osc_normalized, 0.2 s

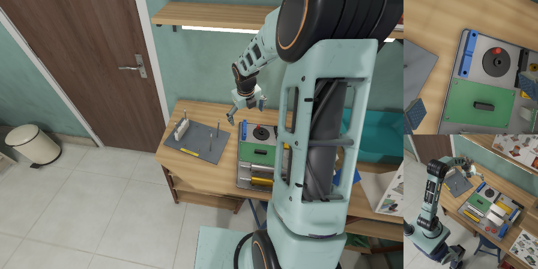R 581 21 193, 24 -21 -95, 45 -84 30, 134. Base. Camera -4 146 738, 63 9 -77, 14 -99 0

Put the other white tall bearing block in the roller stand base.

[-0.010, -0.326, -0.006, -0.066, 0.088, 0.176, -0.94, 0.000, 0.000, 0.000]
